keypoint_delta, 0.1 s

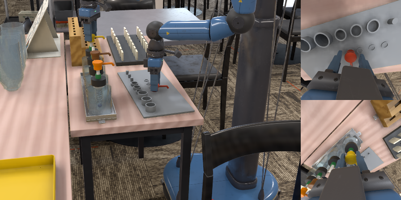R -240 500 1649, -1 100 0, 32 0 95, 33. L 24 665 1540, 0 100 0, 15 0 99, 54. Base. Camera 697, 0 43 90, 100 -1 0

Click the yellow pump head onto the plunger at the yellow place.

R499522500506500510500499492 L497505499500500501500500501 B500500500
